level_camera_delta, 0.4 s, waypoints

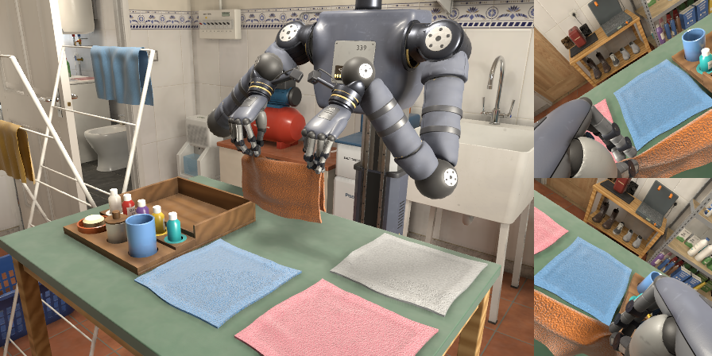R -32 288 1073, 11 99 -8, -65 0 -76, 0, tips 15 37 123, 22 49 125, 4 50 123, -12 50 119, -28 49 109. L 99 288 961, -10 99 9, 66 0 76, 1, tips 16 -31 124, 21 -46 124, 5 -48 122, -12 -47 121, -28 -88 110. Base. Camera 507, 0 32 95, 100 1 0

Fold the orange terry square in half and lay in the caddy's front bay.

R463501534499501500500t504530484i497479489m501496499r501500500l500500500 L463500534500500500499t504465484i497518490m500504498r500500500l501499500 B500500500
